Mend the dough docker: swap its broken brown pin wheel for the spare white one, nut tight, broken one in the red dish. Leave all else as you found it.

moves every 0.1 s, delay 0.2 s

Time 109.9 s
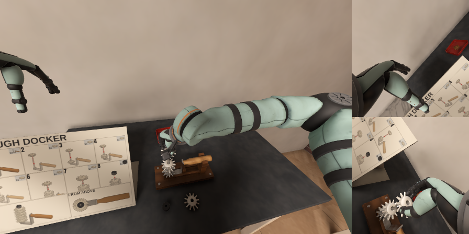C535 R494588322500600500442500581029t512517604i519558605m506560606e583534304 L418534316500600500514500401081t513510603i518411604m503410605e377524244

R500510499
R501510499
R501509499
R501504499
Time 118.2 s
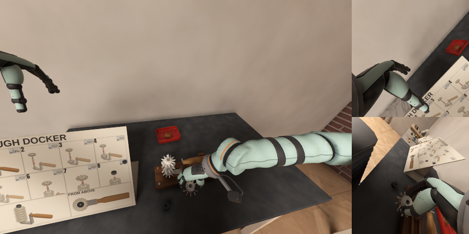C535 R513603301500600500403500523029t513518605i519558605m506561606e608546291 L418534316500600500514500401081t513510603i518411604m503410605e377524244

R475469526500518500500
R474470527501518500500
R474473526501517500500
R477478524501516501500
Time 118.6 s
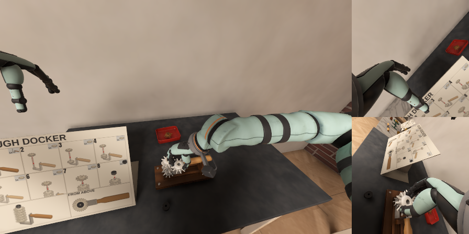C535 R502589313500600499413501549028t513518605i519558605m506561606e596538298 L418534316500600500514500401081t513510603i518411604m503410605e377524244

R485493515501512501500
R494508506501507500500
R499508502501503500500
hold
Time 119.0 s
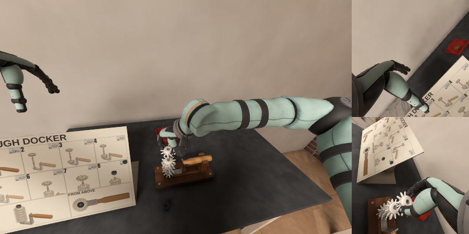C535 R495586321500600500423500564028t513518605i519558605m506561606e587535302 L418534316500600500514500401081t513510603i518411604m503410605e377524244

hold
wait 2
R501499499
Rt501523493i500488497m499486495
hold
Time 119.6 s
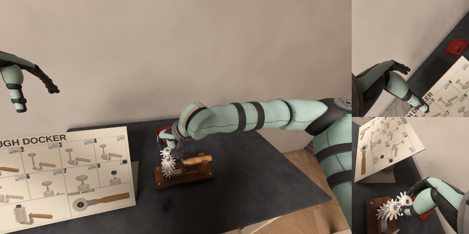C535 R494587321500600500423500564028t513518605i519558605m506561606e587536303 L418534316500600500514500401081t513510603i518411604m503410605e377524244

hold
R501502499
R502505500500501500500
R502508500
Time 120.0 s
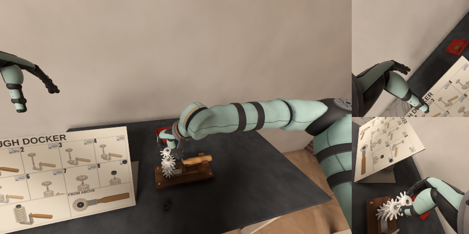C535 R494587321500600500423500564028t513518605i519558605m506561606e587536303 L418534316500600500514500401081t513510603i518411604m503410605e377524244

R501510499
R501510498
R501508499
R500504499
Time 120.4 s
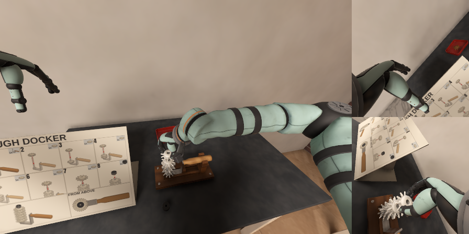C535 R495592321500600500424500565028t513518605i519558605m506561606e587539303 L418534316500600500514500401081t513510603i518411604m503410605e377524244

hold
hold
hold
R501503499
R501507499
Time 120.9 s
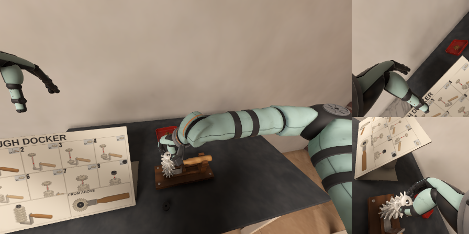C535 R495594321500600500424500565028t513518605i519558605m506561606e587540304 L418534316500600500514500401081t513510603i518411604m503410605e377524244

R501507499
R501505499t501518496i500491498m499489497
R501502499t500506499i500497499m500496499
Rt500499500i500501500m500501500
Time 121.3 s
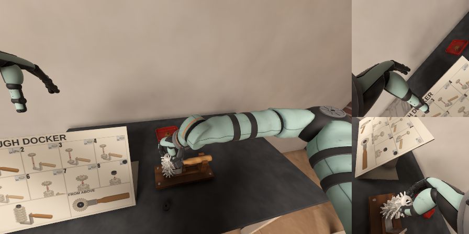C535 R495597321500600500424500565028t513518605i519558605m506561606e587542304 L418534316500600500514500401081t513510603i518411604m503410605e377524244

Rt500499500i500502500m500502500
Rt500498500i500503500m500502500
Rt500497500i500503500m500503500
Rt500494500i500506500m500506500
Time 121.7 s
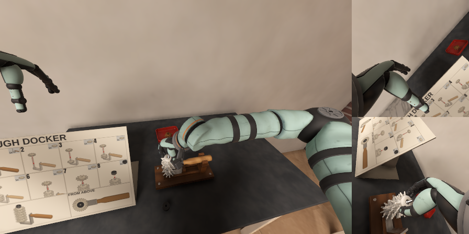C535 R495597321500600500424500565031t513517605i519559605m507562606e587543304 L418534316500600500514500401081t513510603i518411604m503410605e377524244

Rt500492500i500508500m499509499
Rt500495500m499505499
Rm499501499
Ri501501500
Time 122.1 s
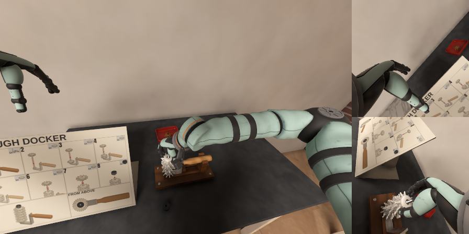C535 R495597321500600500424500565044t512511605i519566606m506569606e587543304 L418534316500600500514500401081t513510603i518411604m503410605e377524244

hold
hold
R501487499t500503500i500499500m500499500
R501475497500499501500t501510499i499496500m500496500
R500474489500494501500t500504500i500498500m500498500
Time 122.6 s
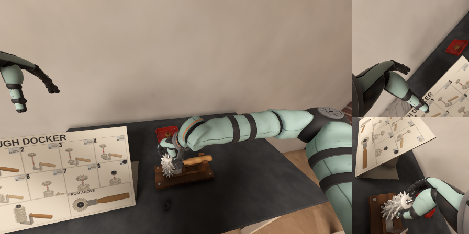C535 R495595321500600500424500565046t512510605i520568605m506569605e587541304 L418534316500600500514500401081t513510603i518411604m503410605e377524244

R500481479500488500500t500499500i500501500m499500500
R501494470500485500500i500502500m500501500
R501507465500484500500e504504499
R501515465500484500500
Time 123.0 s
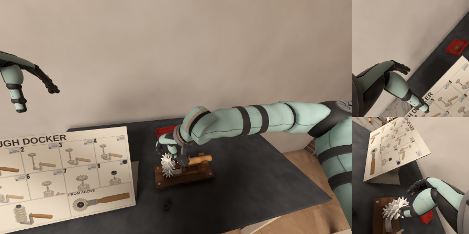C535 R495588313499600500415499553042t513513605i520567605m505567605e589537302 L418534316500600500514500401081t513510603i518411604m503410605e377524244

R501519467500484500500
R501525471500484500500
R500530476499484500500
R500533482499484500500
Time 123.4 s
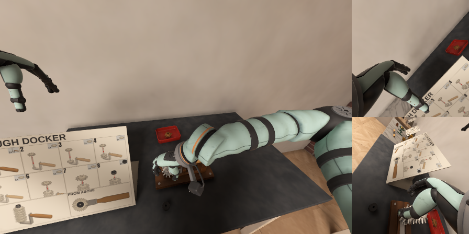C535 R495597299500600501405499530043t513512605i520568605m506567605e590543302 L418534316500600500514500401081t513510603i518411604m503410605e377524244

R501535487500484500500
R501536492500484500500
R500533495500486500500
R500525497500490500500
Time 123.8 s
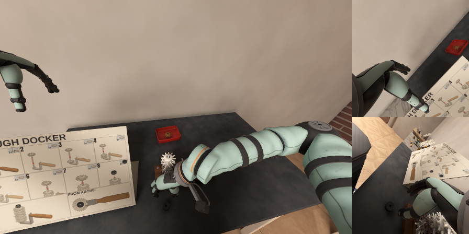C535 R495613293500600500400500505043t513512605i520568605m506567605e589556303 L418534316500600500514500401081t513510603i518411604m503410605e377524244

R501516499500494500500
R501508499
hold
hold
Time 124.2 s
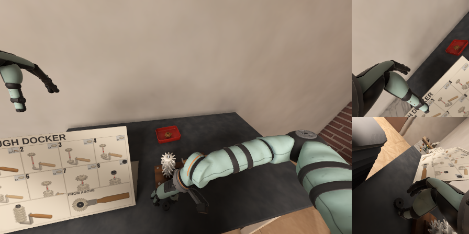C535 R495622292500600500400500495043t513512605i520568605m506567605e589561303 L418534316500600500514500401081t513510603i518411604m503410605e377524244

hold
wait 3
R500505497
R500512496
R501512497501500501500
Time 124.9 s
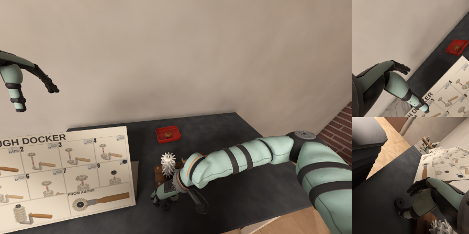C535 R494623292500600500400500495043t513512605i520568605m506567605e588562303 L418534316500600500514500401081t513510603i518411604m503410605e377524244

R501510498
R501507499
R501505499
R500502499
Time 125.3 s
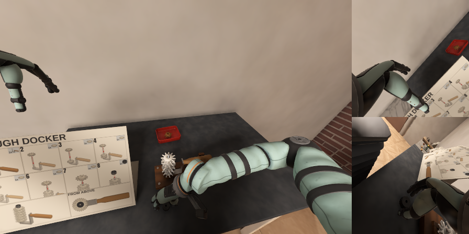C535 R494628292499600500400499495043t513512605i520568605m506567605e589567303 L418534316500600500514500401081t513510603i518411604m503410605e377524244

R500500499
hold
Rt500503500i500497500m500497500
Rt500509500i500492500m500492500
Rt500512500i500488500m500488500
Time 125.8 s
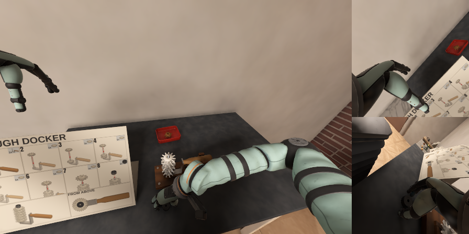C535 R494629292499600501400499495043t513512605i520567606m506567605e588567302 L418534316500600500514500401081t513510603i518411604m503410605e377524244

Rt500506500i500493500m500494500
Rt500505499i500497499m500498499
Rt501510498i500496499m500496499
Rt501512497i500495499m500494498
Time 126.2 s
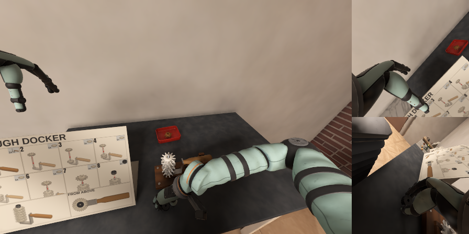C535 R494629292499600501400499495025t513521605i520558605m506558605e588567302 L418534316500600500514500401081t513510603i518411604m503410605e377524244

hold
Rt501510497i499494498m499493498
Rt500511497i499493498
hold
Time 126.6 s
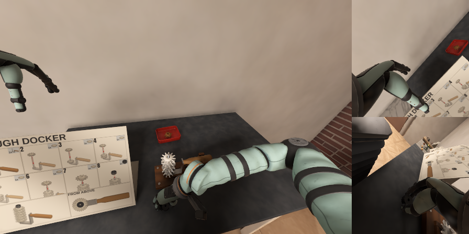C535 R494629292499600501400499495021t513523604i520557605m506558605e588567302 L418534316500600500514500401081t513510603i518411604m503410605e377524244

Rm500494498
Rt501512497
Re497494502
Re491476507
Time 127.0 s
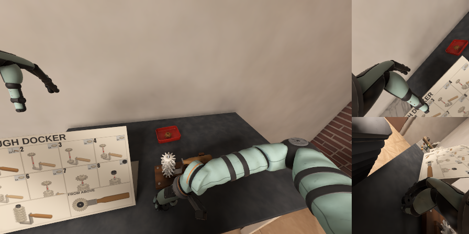C535 R494629292499600501400499495021t512523604i520556605m505557605e588567302 L418534316500600500514500401081t513510603i518411604m503410605e377524244

Re483458511
Re478454510
Re476457507
Re474460505
